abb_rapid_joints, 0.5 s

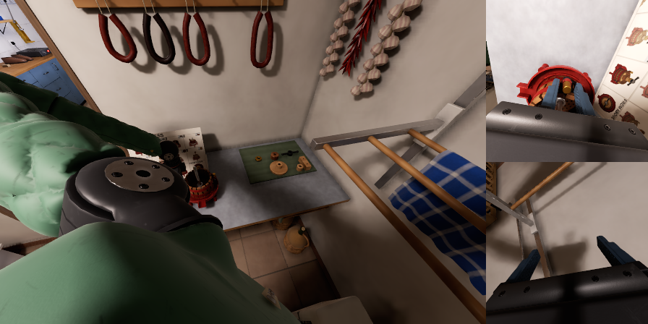R joints 58 143 -24 131 -66 68 -121, 333 -595 1638, 59 -32 -74, 67 71 23, 110. L joints 54 115 -104 129 -111 45 171, 238 659 942, 0 0 -100, 51 86 0, 30. Torso joints 859. Base. Head 46 46. Camera 106 60 1620, 49 50 -72, 72 -70 0
T_ROB_R: MoveAbsJ [57.9,143.1,-24.2,131.0,-66.5,68.3,-120.6], vmax, fine, tool0;
T_ROB_R: g_MoveTo 110.0;
T_ROB_L: MoveAbsJ [53.8,114.8,-103.9,128.9,-111.2,44.8,170.6], vmax, fine, tool0;
T_ROB_L: g_MoveTo 29.6;
Set_torso [858.9];
Set_base [0.0,0.0,0.0];
Set_head [45.7,45.9];

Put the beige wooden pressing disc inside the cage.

T_ROB_R: MoveAbsJ [57.8,143.1,-24.1,131.0,-66.5,68.3,-120.6], vmax, fine, tool0;
T_ROB_L: MoveAbsJ [53.9,116.4,-98.6,129.7,-106.2,49.6,161.7], vmax, fine, tool0;
T_ROB_L: g_MoveTo 65.6;
